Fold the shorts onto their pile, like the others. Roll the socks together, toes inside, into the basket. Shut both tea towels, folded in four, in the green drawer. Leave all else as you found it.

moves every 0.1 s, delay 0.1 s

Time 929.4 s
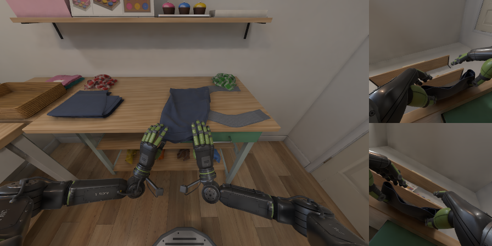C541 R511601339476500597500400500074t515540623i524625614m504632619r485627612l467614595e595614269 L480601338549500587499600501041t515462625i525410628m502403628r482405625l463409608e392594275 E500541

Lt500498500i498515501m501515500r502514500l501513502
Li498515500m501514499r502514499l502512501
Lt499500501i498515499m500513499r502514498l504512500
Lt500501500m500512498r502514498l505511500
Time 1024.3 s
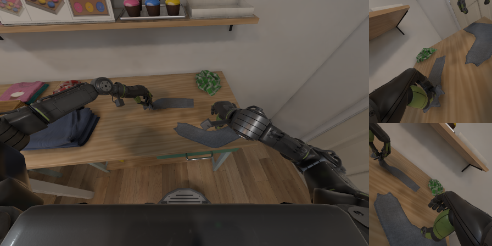C554 R533606326497598521489479597058t515511624i521583625m504583625r487584622l473585609e604597276 L453619365517598512422521442000t518457622i519440627m504444625r487451622l473449609e385567283 E500554

R493503503499489499500r500502500l500501500 L510485507503498497500
R493503502499489500500l500501500 L510485507503498497500
R493503502499490500500 L510485506502498497500
R493503502499490500500l499501500 L510485506502498497500
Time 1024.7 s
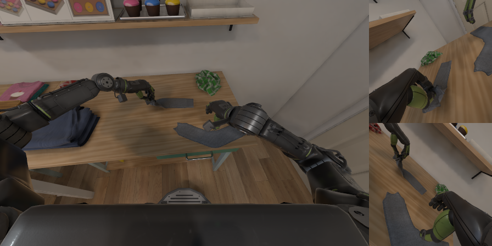C554 R530607328495598518473481594064t515507624i521586625m504586625r487587622l473587609e606596275 L457613368521596517424527440000t518457622i519440627m504444625r487451622l473449609e386566284 E500554

R493504503499489500500l499502500 L510485506503498497500
R493504503499489500500 L509485506503498497500
R493503502499489499500 L509485507503498498500
R492503502499489499500 L510486507503498498500
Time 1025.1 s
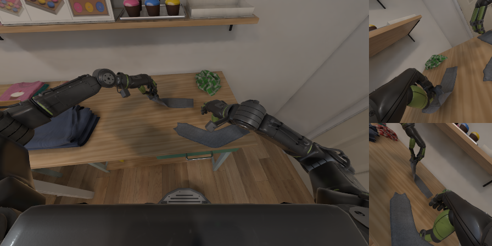C554 R526609329493599515458483589064t515507624i521586625m504586625r487587622l472590609e607595275 L461607371524595521427532439000t518456622i519440627m504444625r487451622l473449609e388565286 E500554

R492503503499490500500 L510486506502498497500
R492503503499490500500 L510486506502498497500
R493503503499489500500 L509485506503498497500
R493503503499489500500 L510485506503498497500e505493507
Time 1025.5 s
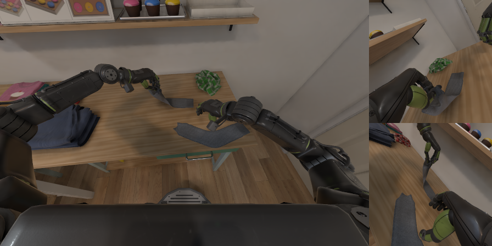C554 R523611331492599512444485581064t515507624i521586625m504586625r487587622l472589609e607594277 L465602375527593524431537438000t518456622i519440627m504444625r487451622l473449609e390564288 E500554

R493503502500490500500 L510485506503497497500e505492507
R492504502500491499500 L509484506503496497500
R492506502499491498500 L509484505504495497500
R491506502499492498500 L509483505505494497500
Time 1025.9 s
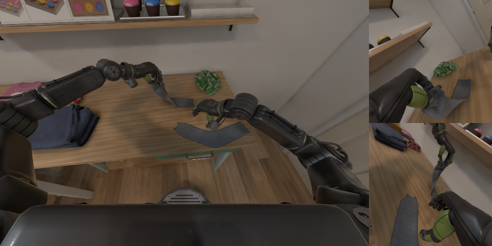C554 R519614332492599509431487571064t515507624i521586625m504586625r487587622l472589609e605593279 L470594379530590531436544436000t518456622i519440627m504444625r487451622l473449609e391560291 E500554

R491506502499492499500 L509483505504494497500
R491506502499492499500 L508482505504494497500m500511495
R492506502499492499500 L509482505505494497500
R491506502499492498500 L509483506505494496500
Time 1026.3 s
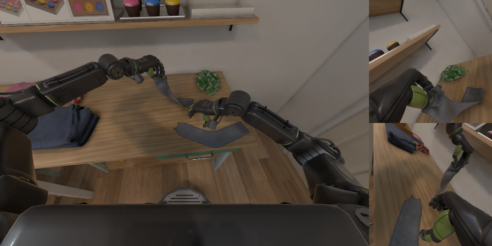C554 R515617334492599507422490562064t515507624i521586625m504586625r487587622l472589609e602593282 L473587382531586540444550434000t518456622i519440627m504444626r487451622l473449609e392559292 E500554

R491507502499492498500 L509483506504494496500l500501500
R492506503499492498500 L509483505504494497500i501524490
R492506502498492499500 L509483505504494497500
R492506502499491499500 L508483505505494497500
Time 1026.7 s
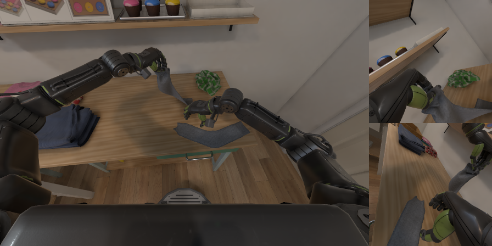C554 R512620335494600504416493554064t515507624i521586625m504586625r487587622l472589609e600593285 L477581385532583546452556433000t517456622i515440626m503445626r487451622l473449609e394561293 E500554

R491506502499491499500 L509483505505494497500i504523491
R491506502499492498500 L509483505504494497500
R491506502499493498500 L509483505504494496500r500501500
R494506501499494499500 L506483504504494497500t500475487i499524490
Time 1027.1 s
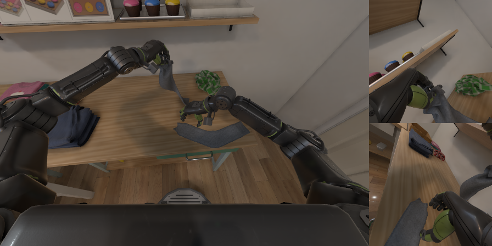C554 R508623336497600501409496542064t515507624i521586625m504586625r487587622l472589609e594593289 L481573388531577555462563433000t520456622i522440627m504446625r487451622l473450609e399566296 E500554

R497507500500496499500 L504483503504494498500
R498507500500497499500 L502482502504494499500
R498507500500496500500 L503482502504494499500
R497506500500496500500 L503482502504494499500
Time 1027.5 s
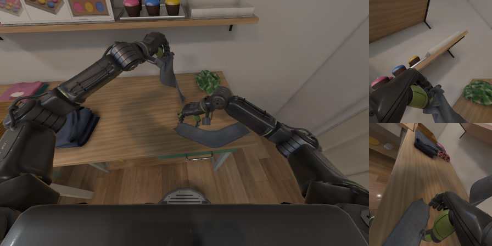C554 R506626337498600501407498537064t515507624i521586625m504586625r487587622l472589609e593593289 L482567390528574561469567433000t518456622i517440627m503446625r487452622l473450609e402567298 E500554

R497507499500497499500 L503483502504494499500e508498506
R497506500500497499500 L503483502504495499500
R498506500500497499500 L502482502504495498500
R498506500500497499500 L502482502504494498500
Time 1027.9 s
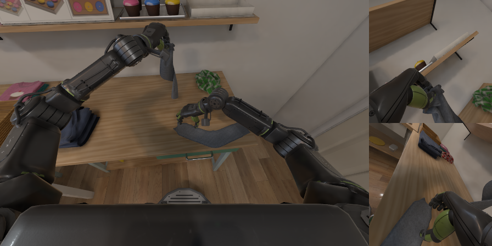C554 R505629337499600500405499532064t515507624i521586625m504586625r487587622l472589609e591594290 L483559392524570567476572435000t518456622i517440627m503446625r487452622l473450609e405566300 E500554

R497507500500496499500 L503482502504494499500
R497507500499496500500 L503482502504494499500
R497505500500497500500 L502484502503494499500
R499503499 L501489501502497499500
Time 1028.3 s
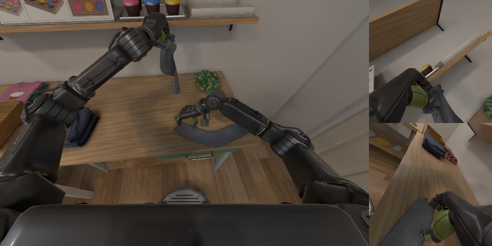C554 R504633337499600500404500527064t515507624i521586625m504586625r487587622l472589609e589595291 L483552393519565573483576437000t518456622i517440627m503446625r487452622l473450609e409566303 E500554

R500500499500499500500
R500499499
hold
hold
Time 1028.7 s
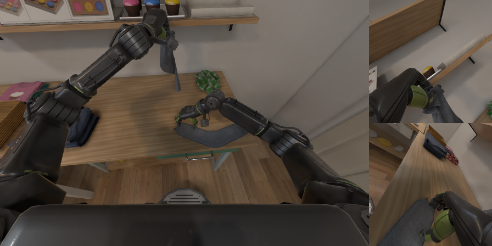C554 R504633337500600500403500525064t515507624i521586625m504586625r487587622l472589609e588595291 L483550394519564574484577438000t518456622i517440627m503446625r487452622l473450609e411566303 E500554

hold
hold
hold
hold
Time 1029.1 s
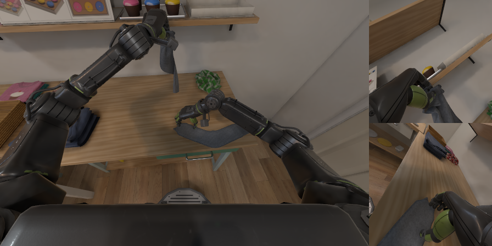C554 R504633337500600500403500525064t515507624i521586625m504586625r487587622l472589609e588595291 L483550394519564574484576438000t518456622i517440627m503446625r487452622l473450609e411566303 E500554

hold
hold
hold
hold
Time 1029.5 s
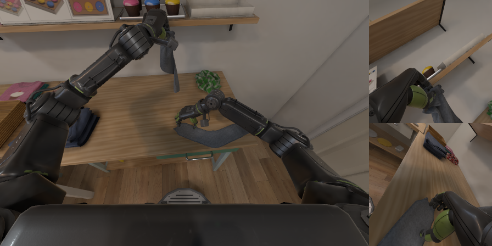C554 R504633337500600500403500525064t515507624i521586625m504586625r487587622l472589609e588595291 L483550394519564574484576438000t518456622i517440627m503446625r487452622l473450609e411566303 E500554

hold
hold
hold
hold
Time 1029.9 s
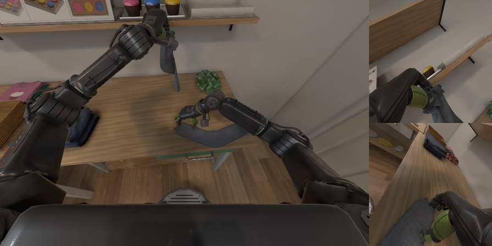C554 R504633337500600500403500525064t515507624i521586625m504586625r487587622l472589609e588595291 L483550394519564574484576438000t518456622i517440627m503446625r487452622l473450609e411566303 E500554

hold
hold
hold
hold
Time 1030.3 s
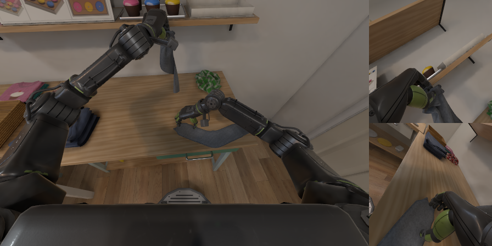C554 R504633337500600500403500525064t515507624i521586625m504586625r487587622l472589609e588595291 L483550394519564574484576438000t518456622i517440627m503446625r487452622l473450609e411566303 E500554

hold
hold
hold
hold
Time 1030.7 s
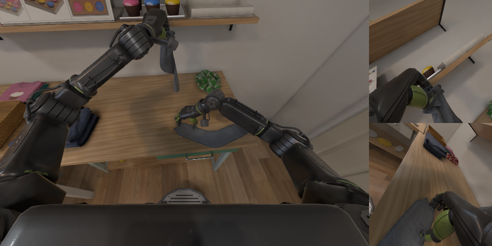C554 R504633337500600500403500525064t515507624i521586625m504586625r487587622l472589609e588595291 L483550394519564574484576438000t518456622i517440627m503446625r487452622l473450609e411566303 E500554

hold
hold
hold
hold
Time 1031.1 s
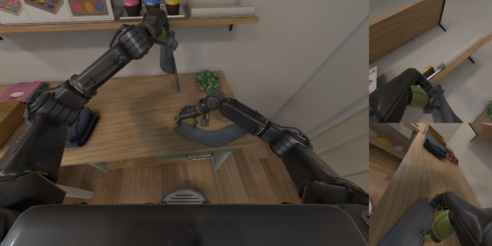C554 R504633337500600500403500525064t515507624i521586625m504586625r487587622l472589609e588595291 L483550394519564574484576438000t518456622i517440627m503446625r487452622l473450609e411566303 E500554

hold
hold
hold
hold
